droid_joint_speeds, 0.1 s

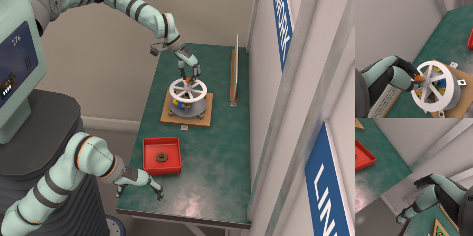R joints 17 14 -22 125 49 -118 58, 408 -114 163, 0 0 -100, 96 26 0, 81, tips 13 -10 103, 18 89 104, 3 90 105. L joints 6 74 -18 112 70 -56 41, 426 393 143, 0 0 -100, -99 15 0, 12, tips 13 -26 105, 20 -50 105, 6 -50 106. Torso joints 335. Base. Camera 614 -592 928, -16 70 -70, 97 23 1

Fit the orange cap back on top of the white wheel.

[0.00, 0.00, 0.00, 0.00, 0.00, 0.00, 0.00, 0.00, 0.000, 0.000, 0.000, 0.000, 0.000, 0.000, 0.000, 0.000, 0.000, 0.02, -0.03, -0.02, 0.00, -0.03, -0.01, 0.02, 1.00, 0.000, 0.000, 0.000, 0.000, 0.000, 0.000, 0.000, 0.000, 0.000, 0.000, 0.000, 0.000, 0.00]
